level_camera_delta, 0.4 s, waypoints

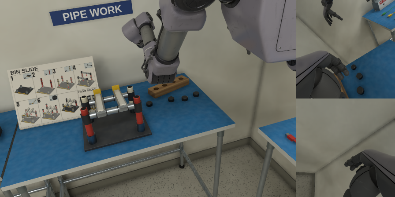R 465 459 1149, 20 98 -4, 38 -4 92, 96, tips 15 -12 123, 26 105 124, 5 106 125, -16 106 122, -40 102 103. L 8 477 1041, 0 100 0, -92 0 -40, 51, tips 15 -13 124, 23 -80 125, 5 -80 125, -11 -40 66, -27 -38 59. Base. Camera 1558, -5 53 85, 100 9 0

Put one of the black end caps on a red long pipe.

R500500500 L500500500500500500499t500499500i500500500m500501500r500500499l500500500 B552404522
